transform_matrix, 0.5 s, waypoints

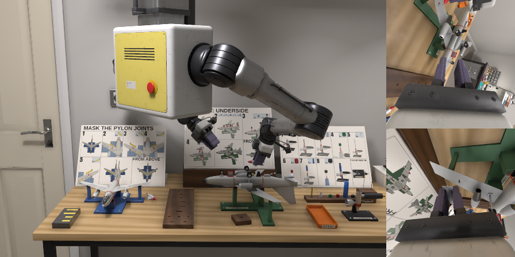R 506 -30 162, 0 37 -93, -67 -69 -27, 13. L 351 89 240, 20 -74 -65, -28 -68 68, 21. Base. Camera -791 -967 643, 68 70 -21, 72 -69 0
right matrix: 0.741 -0.671 0.002 0.506 -0.625 -0.688 0.369 -0.030 -0.246 -0.275 -0.929 0.162; gripper: 0.013
left matrix: 0.939 -0.279 0.199 0.351 -0.046 -0.676 -0.735 0.089 0.340 0.682 -0.648 0.240; gripper: 0.021
base: 0.000 0.000 0.000

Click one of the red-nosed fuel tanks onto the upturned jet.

right matrix: 0.742 -0.671 0.001 0.495 -0.624 -0.689 0.369 -0.032 -0.247 -0.275 -0.929 0.134; gripper: 0.001
left matrix: 0.939 -0.279 0.200 0.351 -0.045 -0.677 -0.735 0.089 0.340 0.681 -0.648 0.240
